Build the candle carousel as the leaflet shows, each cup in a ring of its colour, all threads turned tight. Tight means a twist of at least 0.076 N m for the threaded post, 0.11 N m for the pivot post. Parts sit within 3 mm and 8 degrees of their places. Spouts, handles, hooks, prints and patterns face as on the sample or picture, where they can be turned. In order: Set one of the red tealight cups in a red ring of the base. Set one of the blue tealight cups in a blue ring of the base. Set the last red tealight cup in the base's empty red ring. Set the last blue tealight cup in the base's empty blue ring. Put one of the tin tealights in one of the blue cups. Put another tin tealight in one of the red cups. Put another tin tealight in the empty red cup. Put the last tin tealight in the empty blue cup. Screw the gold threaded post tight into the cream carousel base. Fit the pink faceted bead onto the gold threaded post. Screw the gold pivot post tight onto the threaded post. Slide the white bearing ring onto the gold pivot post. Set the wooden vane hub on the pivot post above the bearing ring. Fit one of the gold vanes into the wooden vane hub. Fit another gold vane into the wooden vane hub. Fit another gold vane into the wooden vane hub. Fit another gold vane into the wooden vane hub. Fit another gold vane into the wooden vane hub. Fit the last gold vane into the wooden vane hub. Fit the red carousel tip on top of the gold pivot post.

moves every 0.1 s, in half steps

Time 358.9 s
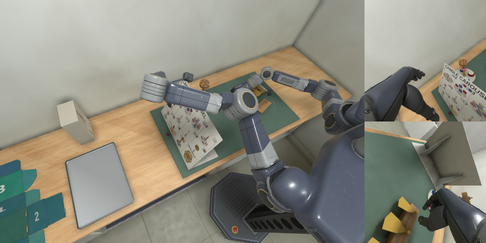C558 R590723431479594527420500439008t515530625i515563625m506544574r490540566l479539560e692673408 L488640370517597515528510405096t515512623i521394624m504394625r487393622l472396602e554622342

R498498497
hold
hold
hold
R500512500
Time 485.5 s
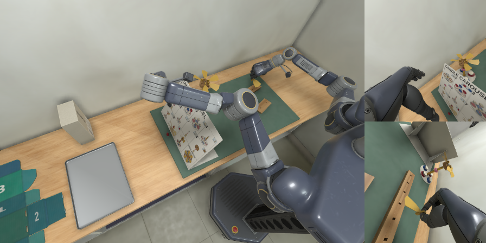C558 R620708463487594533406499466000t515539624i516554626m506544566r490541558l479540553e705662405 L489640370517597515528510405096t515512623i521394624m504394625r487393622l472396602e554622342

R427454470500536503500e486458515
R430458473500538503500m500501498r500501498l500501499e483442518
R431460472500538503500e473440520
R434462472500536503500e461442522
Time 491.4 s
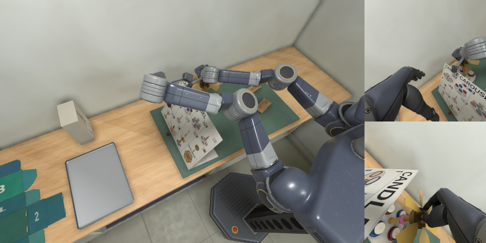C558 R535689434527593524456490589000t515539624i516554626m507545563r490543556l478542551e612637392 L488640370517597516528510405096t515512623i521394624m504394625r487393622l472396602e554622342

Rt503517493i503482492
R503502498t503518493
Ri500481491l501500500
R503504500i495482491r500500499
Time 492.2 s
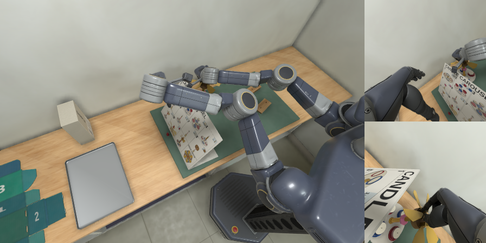C558 R534690434527593524456490589000t508541623i517552625m507545563r490543556l478542551e612637392 L488640370517597516528510405096t515512623i521394624m504394625r487393622l472396602e554622342

Rt515517493i503485493
Rt515516494i502486494
R504500499500494500500t514514495i502488495
R505500496501488502500t512512496i501489495
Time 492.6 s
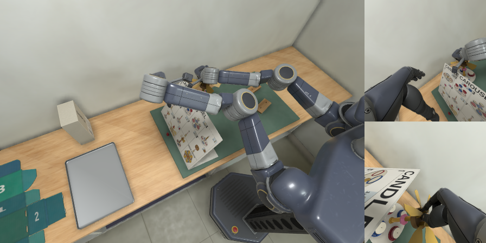C558 R534690434527593524456490589000t510540623i516552625m507545563r490543556l478542551e612637393 L488640370517597516528510405096t515512623i521394624m504394625r487393622l472396602e554622342

R508500497501480502500t511512496i502489496
R508500494500474500500t510511497i501489496
R508500494500472500500i502490496
R508500494498470501500t509510497e539488528
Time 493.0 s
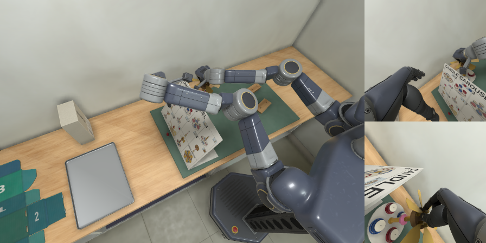C558 R535690433521593529440489579000t514540624i516554626m507545563r490543556l478542551e619635399 L488640370517597516528510405096t515512623i521394624m504394625r487393622l472396602e554622342

R510500493498468501500
R510500493500468500500t506510496i501490496
R509500496500468500500t504510497
R508500497500472500500t502510497
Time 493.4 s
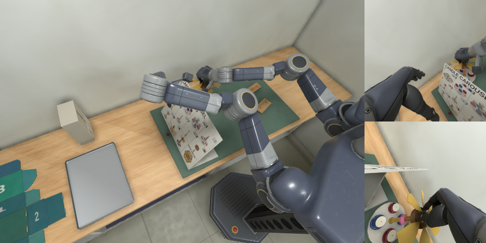C558 R536690432514593533423489562000t518539624i516554625m507545563r490543556l478542551e628633405 L488640370517597516528510405096t515512623i521394624m504394625r487393622l472396602e554622342

R506498498500484500500t501510497i501491497
hold
hold
hold
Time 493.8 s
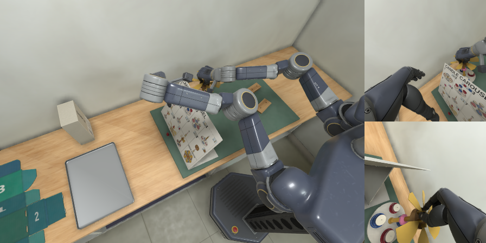C558 R536690432512593534418489557000t518539625i516554625m507545563r490543556l478542551e631633406 L488640370517597516528510405096t515512623i521394624m504394625r487393622l472396602e554622342

hold
R504500499497494500500
R504500499495486496500t500510497
R504500499495482494500
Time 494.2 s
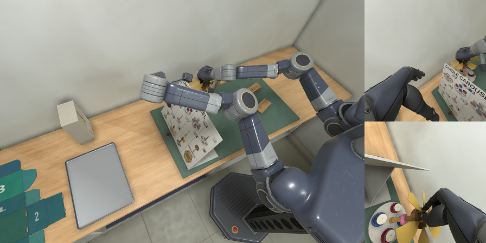C558 R537690432511594533416491554000t518539625i516554625m507545563r490543556l478542551e632634407 L488640370517597516528510405096t515512623i521394624m504394625r487393622l472396602e554622342

R504500499495482494500
R504500499495484494500e505504504
R504500499496484495500
R504500499496484495500t499510496i502490496
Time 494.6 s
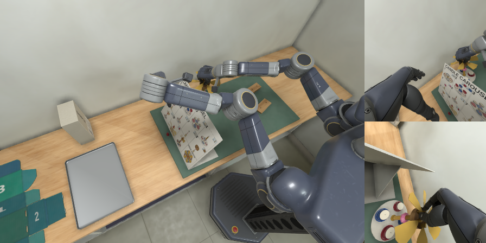C558 R537690432511594531409497541000t518539625i516554625m507545563r490543556l478542551e634634408 L488640370517597516528510405096t515512623i521394624m504394625r487393622l472396602e554621342

R504502499496484495500
R503502498498490497500
hold
R502500499
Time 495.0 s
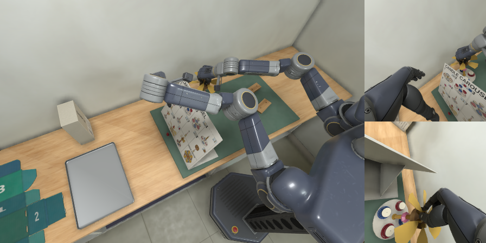C558 R537690432511595531406500534000t517539624i517554625m507545563r490543556l478542551e635635409 L488640370517597516528510405096t515512623i521394624m504394625r487393622l472396602e554622342

hold
hold
R503498498t499507498i501493498
R504496499t500503499i500498499
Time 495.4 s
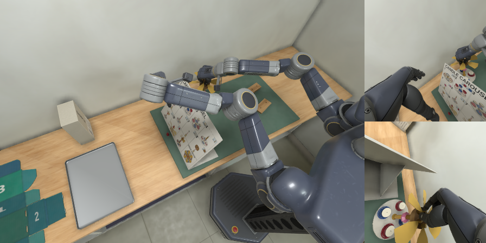C558 R537690432512595530406500534000t517539624i517554625m507545563r490543556l478542551e635635409 L488640370517597516528510405096t515512623i521394624m504394625r487393622l472396602e554622342

Rt500499500i500501500
R502498499t500498500i500502500
Rt500497500i500503500
R502496499t500496500i499504500
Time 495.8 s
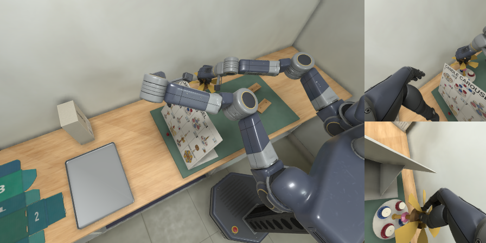C558 R537690432512595530406500534000t517536624i516556625m507545563r490543556l478542551e635635409 L488640370517597515528510405096t515512623i521394624m504394625r487393622l472396602e554621342

R502488499t499494500i499506500m500498503r500500503l501498502
R502478499i499505500m500499503r500499504l501497503
R503476498m500499507r500498507l501498506e496486495
R503476498t499499500m500500504r500499504l500499505
